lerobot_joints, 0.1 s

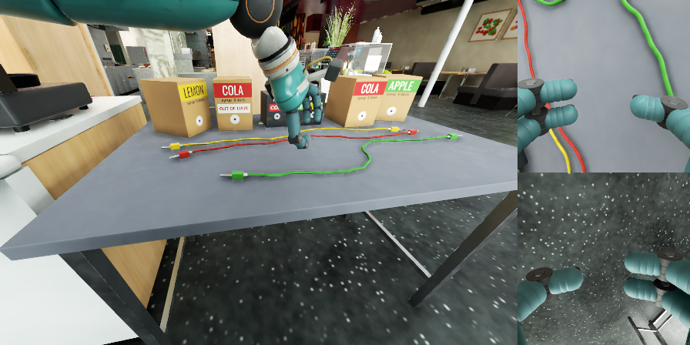R joints -47 96 67 80 85 -75 30, 368 -736 963, 18 -33 -93, 72 -60 35, 31, tips 0 -25 130, 12 24 130, -12 24 130. L joints 96 34 -72 90 66 -53 52, 563 -111 830, 30 -50 -81, -80 33 -50, 40, tips 0 29 129, 12 -28 130, -12 -28 130. Torso joints 409. Base. Head 0 32. Camera 189 0 959, 85 0 -53, 0 -100 0
{"right_j1.pos": -47.2, "right_j2.pos": 95.6, "right_j3.pos": 66.8, "right_j4.pos": 80.3, "right_j5.pos": 85.3, "right_j6.pos": -75.3, "right_j7.pos": 29.5, "right_grip.pos": 25, "right_thumb_x.pos": 0.0, "right_thumb_y.pos": -24.9, "right_thumb_z.pos": 129.6, "right_index_x.pos": 11.5, "right_index_y.pos": 23.6, "right_index_z.pos": 130.2, "right_middle_x.pos": -11.5, "right_middle_y.pos": 23.6, "right_middle_z.pos": 130.2, "left_j1.pos": 96.3, "left_j2.pos": 34.0, "left_j3.pos": -72.1, "left_j4.pos": 89.6, "left_j5.pos": 65.9, "left_j6.pos": -53.2, "left_j7.pos": 51.9, "left_grip.pos": 32, "left_thumb_x.pos": 0.0, "left_thumb_y.pos": 29.0, "left_thumb_z.pos": 129.4, "left_index_x.pos": 11.5, "left_index_y.pos": -27.9, "left_index_z.pos": 130.3, "left_middle_x.pos": -11.5, "left_middle_y.pos": -27.9, "left_middle_z.pos": 130.3, "t1.pos": 408.8, "forward.pos": 0.0, "left.pos": 0.0, "turn_left.pos": 0.0, "pan.pos": 0.1, "tilt.pos": 32.0}

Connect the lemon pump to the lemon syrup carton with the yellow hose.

{"right_j1.pos": -45.2, "right_j2.pos": 95.7, "right_j3.pos": 58.0, "right_j4.pos": 78.3, "right_j5.pos": 93.7, "right_j6.pos": -80.7, "right_j7.pos": 23.8, "right_grip.pos": 25, "right_thumb_x.pos": 0.0, "right_thumb_y.pos": -24.7, "right_thumb_z.pos": 129.5, "right_index_x.pos": 11.5, "right_index_y.pos": 23.1, "right_index_z.pos": 129.8, "right_middle_x.pos": -11.5, "right_middle_y.pos": 23.1, "right_middle_z.pos": 129.8, "left_j1.pos": 102.1, "left_j2.pos": 29.2, "left_j3.pos": -74.4, "left_j4.pos": 85.3, "left_j5.pos": 76.4, "left_j6.pos": -70.4, "left_j7.pos": 57.5, "left_grip.pos": 32, "left_thumb_x.pos": 0.0, "left_thumb_y.pos": 29.6, "left_thumb_z.pos": 128.9, "left_index_x.pos": 11.5, "left_index_y.pos": -28.2, "left_index_z.pos": 130.3, "left_middle_x.pos": -11.5, "left_middle_y.pos": -28.2, "left_middle_z.pos": 130.3, "t1.pos": 407.9, "forward.pos": 0.0, "left.pos": 0.0, "turn_left.pos": 0.0, "pan.pos": 0.0, "tilt.pos": 32.0}
